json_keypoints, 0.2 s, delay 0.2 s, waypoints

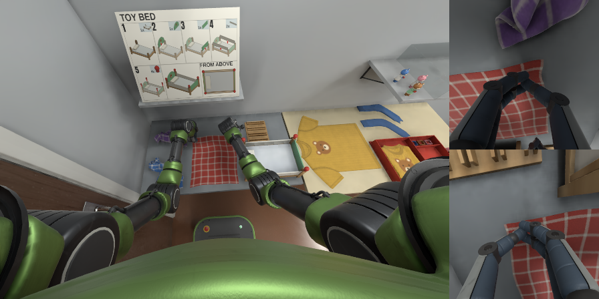R 640 -79 37, 3 -14 -99, -100 2 -4, 0, tips 0 -4 144, 12 0 146, -12 0 146. L 637 151 38, -1 -5 -100, 97 -25 1, 0, tips 0 3 144, 12 -1 147, -12 -2 146. Base. Camera 99 -3 893, 47 -3 -88, -6 -100 0
{"right": {"points": [636.3, -62.1, 155.9, 650.4, -79.5, 37.6, 630.4, -79.1, 36.9], "thumb": [0.0, -3.7, 144.3], "index": [11.5, 0.4, 146.4], "middle": [-11.5, 0.4, 146.3]}, "left": {"points": [637.5, 156.6, 157.8, 646.4, 148.0, 38.0, 627.0, 153.1, 37.9], "thumb": [0.0, 3.0, 144.3], "index": [11.5, -0.7, 146.7], "middle": [-11.5, -1.5, 145.7]}, "base": [0.0, 0.0, 0.000]}

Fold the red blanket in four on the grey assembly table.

{"right": {"points": [632.7, -56.6, 160.9, 648.4, -79.4, 43.8, 628.4, -79.0, 42.7], "thumb": [0.0, 4.1, 140.9], "index": [11.5, -3.4, 143.5], "middle": [-11.5, -3.3, 143.4]}, "left": {"points": [635.9, 158.1, 162.4, 645.1, 147.9, 42.8, 625.7, 152.9, 42.5], "thumb": [0.0, 2.7, 144.2], "index": [11.5, -3.0, 146.4], "middle": [-11.5, -3.0, 146.5]}, "base": [0.1, -0.1, 0.000]}
